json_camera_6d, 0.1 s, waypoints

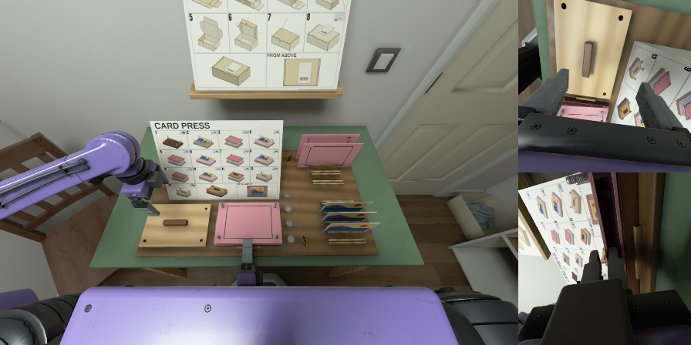R -36 228 622, -1 -77 64, 0 64 77, 13. L -299 70 582, 0 54 84, 0 -84 54, 94. Base. Head 0 57. Camera 704, 0 -54 -84
{"right": {"position": [-0.036, 0.228, 0.622], "rotation": [1.000, -0.006, 0.006, -0.001, 0.636, 0.772], "gripper": 0.013}, "left": {"position": [-0.299, 0.070, 0.582], "rotation": [-1.000, -0.003, 0.002, 0.003, -0.841, 0.542], "gripper": 0.094}, "base": [0.000, 0.000, 0.000], "head": [0.001, 1.000]}

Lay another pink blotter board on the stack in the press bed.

{"right": {"position": [-0.026, 0.230, 0.603], "rotation": [0.997, -0.075, 0.017, 0.031, 0.586, 0.810], "gripper": 0.020}, "left": {"position": [-0.299, 0.070, 0.581], "rotation": [-1.000, -0.001, 0.005, 0.004, -0.841, 0.541], "gripper": 0.094}, "base": [0.000, 0.000, 0.000], "head": [0.016, 0.995]}
